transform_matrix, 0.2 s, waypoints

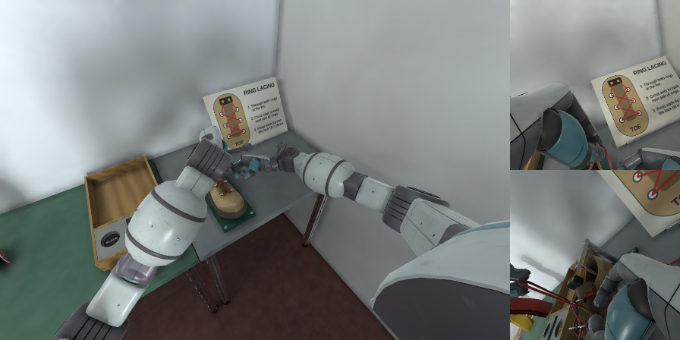R 686 -173 920, -34 93 -10, 92 31 -22, 5, tips 24 40 133, 27 77 135, 9 54 93. L 690 -153 1052, 37 -30 -88, -93 -9 -36, 0, tips 21 -48 154, 25 -65 155, 9 -55 84. Base. Head -23 45. Camera 122 -32 1536, 64 -28 -71, -40 -92 0
right matrix: 0.171 0.925 -0.340 0.686 0.171 0.312 0.935 -0.173 0.970 -0.217 -0.104 0.920; gripper: 0.005; thumb: 0.024 0.040 0.133; index: 0.027 0.077 0.135; middle: 0.009 0.054 0.093
left matrix: -0.029 -0.927 0.375 0.690 -0.950 -0.091 -0.299 -0.153 0.311 -0.365 -0.878 1.052; gripper: 0.000; thumb: 0.021 -0.048 0.154; index: 0.025 -0.065 0.155; middle: 0.009 -0.055 0.084
base: 0.000 0.000 0.000
head: -0.407 0.792

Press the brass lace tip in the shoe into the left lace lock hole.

right matrix: 0.173 0.927 -0.332 0.683 0.150 0.308 0.939 -0.165 0.973 -0.212 -0.086 0.920; middle: 0.009 0.054 0.092
left matrix: -0.029 -0.926 0.375 0.690 -0.950 -0.091 -0.299 -0.153 0.311 -0.365 -0.877 1.052; thumb: 0.021 -0.055 0.152; index: 0.026 -0.057 0.153; middle: 0.009 -0.055 0.083
head: -0.405 0.793
